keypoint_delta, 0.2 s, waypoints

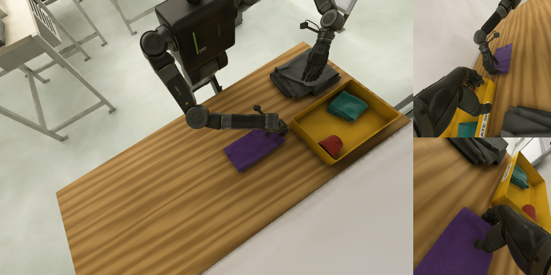R 213 954 431, -16 98 -10, 84 19 52, 44, tips 15 18 124, 21 76 125, 4 76 125, -12 76 122, -28 78 109. L 368 775 644, -9 98 -19, 41 21 89, 52, tips 15 -13 124, 21 -81 125, 4 -81 125, -13 -81 122, -28 -83 110. Base. Camera 1786, -12 91 40, 99 14 0

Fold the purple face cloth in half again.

R506502503500501501509499506t500499500i500500500m500500500r500500500l500500500 L500500500498499496502501504i500500500r500500500l500500500 B500500500
